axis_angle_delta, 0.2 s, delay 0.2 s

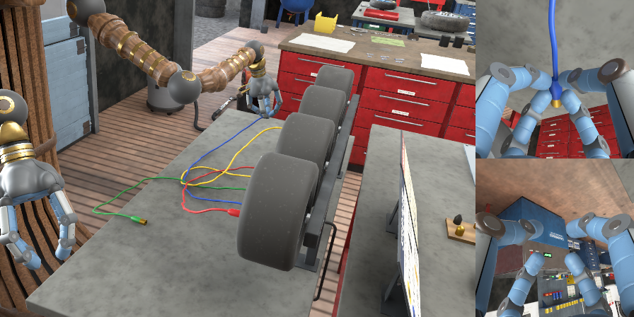R 571 -562 253, 53 -33 -78, 85 16 51, 47, tips 0 -33 179, 33 0 179, 0 33 179, -33 0 179. L 670 624 132, 28 18 -94, -95 -11 -30, 17, tips 0 20 173, 17 -1 173, 2 -17 174, -21 2 175. Base. Camera 1064 -1056 829, -25 84 -47, 94 34 10

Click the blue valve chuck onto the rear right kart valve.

right position: 0.0 0.0 0.0; gripper: 4.7; thumb: 0.0 0.0 0.0; index: 0.0 0.0 0.0; middle: 0.0 0.0 0.0; ring: 0.0 0.0 0.0
left position: -1.4 -5.7 7.7; rotation: 0.14 -0.63 -0.76 10.3; gripper: 0.2; thumb: 0.0 -0.8 -0.4; index: -1.3 0.5 -0.7; middle: -1.0 1.2 -0.7; ring: 2.1 -0.4 -1.3
base: 0.0 0.0 0.0
